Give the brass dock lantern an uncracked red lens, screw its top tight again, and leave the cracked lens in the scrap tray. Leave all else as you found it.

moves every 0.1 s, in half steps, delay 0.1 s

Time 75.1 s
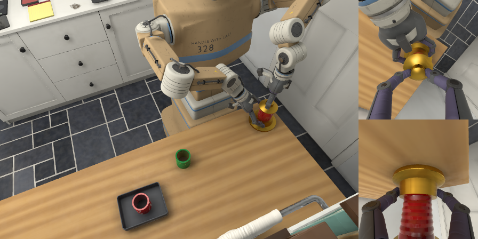C556 R582710389568571480528500596073t500455646i500544647e493634376 L583685389500600500564500576025t500521645i500479646e606601439

L500496504500614500500
L500496504499616498500i500524490
L500498504502616499500t500485494
L501498506502614499500i500523491e489496501
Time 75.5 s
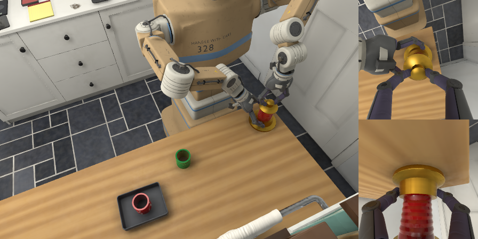C556 R582710389568571480528500596073t500455646i500544647e493634376 L583685388500600499600500503025t500521645i500479646e603597441

L501496506500614500500e499502498
L501498506500614500500e501504497
L503498505501614497500e496504497
L503496505501614497500e498504496
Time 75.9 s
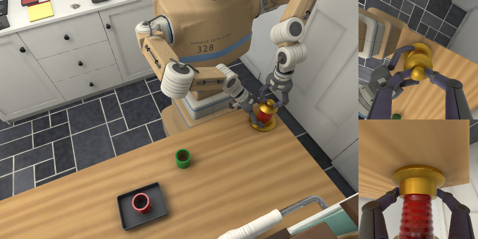C556 R581710389568571480528500596073t500455646i500544647e493634376 L582685388500600499569500428025t500521645i500479646e603596442

L503498505500614500500t500485495
L503498507500612500500e501502497
L505498506499612498500i500522492e500506496
L504498505502612499500i500520492e500508496
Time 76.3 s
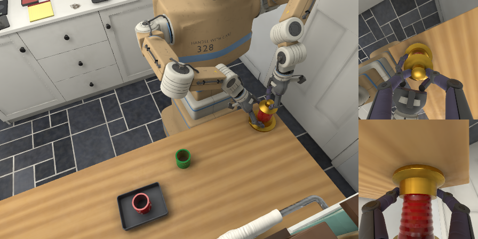C556 R581710389568571480528500596073t500455646i500544647e492634376 L582685389500600499491499400025t500522646i500480646e602595442

L504498503502614499500t500486495i500518493e496504497
L504498503500614500500i500517494e496502497
L504498503499614498500t500487496i500516494e499502498
L504498503499614498500e500506496
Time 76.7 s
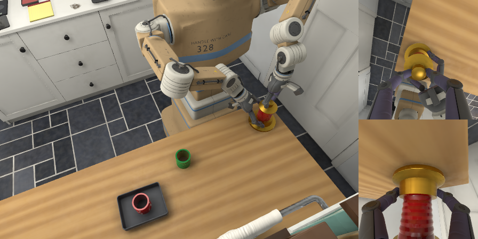C556 R581710389568571480528500596073t500455646i500544647e492634376 L582685389500600500421500439026t500522646i500480646e602596442

L504498503500614500500t500488496i500515495e500506496
L503498501502612499500e496504497
L501498502502616499500i500514495e495502498
L501498502500608500500t500491497i500511496
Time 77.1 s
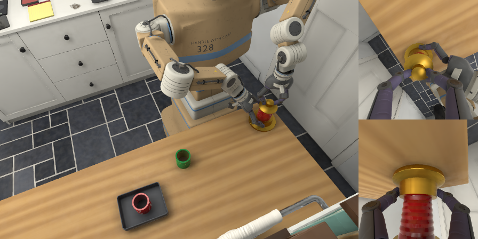C556 R581710389568571480528500596073t500455646i500544647e493634376 L583685389501600500404501527026t500522646i500480646e602596442

L501498502500570500500t500497499i500504499
Lt500501500i500499500
L501498502500504500500t500503500i500497500
Lt500505500i500495500
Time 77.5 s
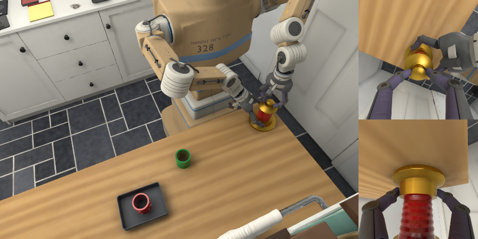C556 R581710389568571480528500596073t500455646i500544647e493634376 L583685389501600500423501564028t500523646i500479647e601595442

Li500496500
Lt500502500i500497500
L499498503500492500500i500498500
L499498503498454501500
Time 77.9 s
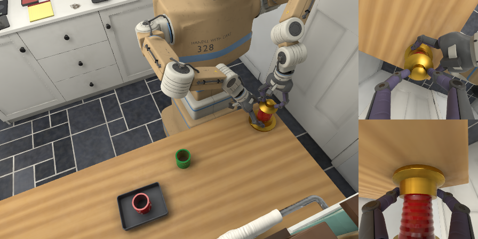C556 R582710389568571480528500596073t500455646i500544647e493634376 L583685389500600500423500564037t500528646i500474647e601595442

L499496503498412501500
L500498504500392500500
L500498504500388500500
L499498503500386500500
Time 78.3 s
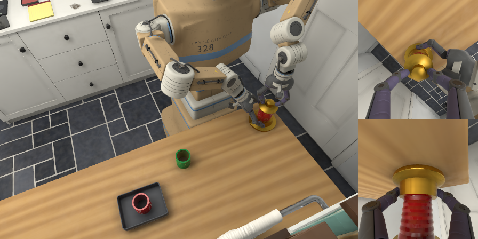C556 R582710389568571480528500596073t500455646i500544647e493634376 L583685389500600499401500517038t500528646i500473647e604597441

L499498503500386500500
L499498503499384498500
L499498503499384498500
L499498503500388500500e503514492
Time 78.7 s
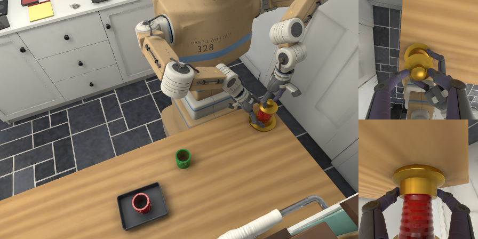C556 R582710389568571480528500596073t500455646i500544647e493634376 L583685389500600500422500437038t500528646i500473647e606601439

L499498503498386501500e501504497
L500498504498384501500
L500498504500386500500e498506496
L499498503500386500500e493500499
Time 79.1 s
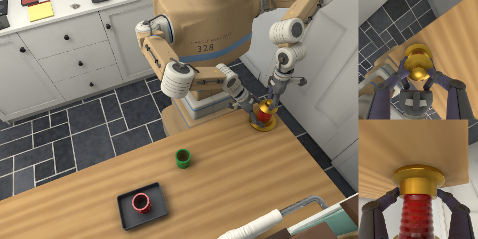C556 R582710389568571480528500596073t500455646i500544647e493634376 L583685389500600499494499400038t500528646i500473647e608603438

L499496503500388500500e493500499
L499498503500388500500e496504497
L499498503498386501500e496502497
L499498503498386501500e497500499
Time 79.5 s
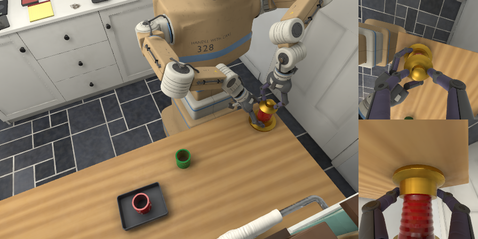C556 R582710389568571480528500596073t500455646i500544647e493634376 L583685389501600500570499429038t500528646i500473647e607603438

L501498502498386501500e497502499
L501498502500388500500e496504497
L499498503500386500500e498506496
L499498503498386501500e500506496
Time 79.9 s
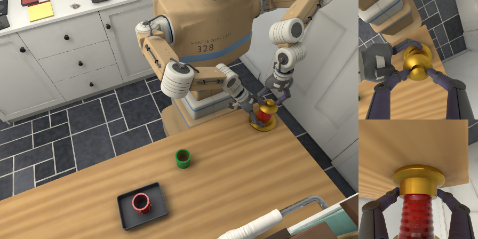C556 R582710389568571480528500596073t500455646i500544647e493634376 L583685389501600499600499505038t500528646i500473647e607603438

L500498504498386501500e499502498
L500496504500388500500e497502499
L499496503500386500500t500495500i500505500e496504497
L499498503498386501500e497502499
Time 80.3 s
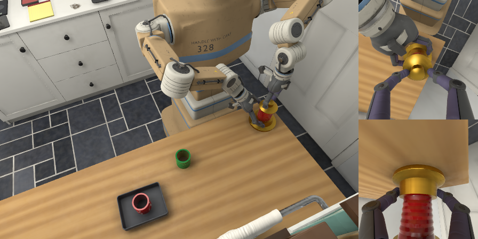C556 R582710389568571480528500596073t500455646i500544647e492634376 L583685389501600500563500577038t500528646i500473647e607603438

L499498503498392501500t500495500i500505500
L501498502498434501500t500497499i500505498
L501498502500484500500t500489496i500519493
L500498504500544500500t500481492i500529487
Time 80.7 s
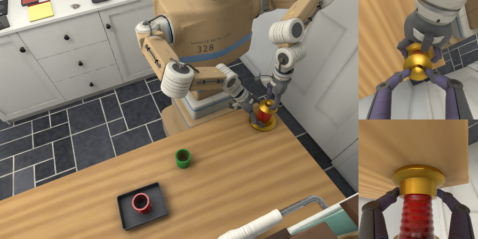C556 R582710389568571480528500596073t500455646i500544647e493634376 L583685389501600499498501600029t500522646i500477647e608604437

L500498504500590500500t500478490i500533484
L500496504500612500500t500478490i500534483
L500496504502614499500i500535483
L500496504502616499500t500478491e480478510
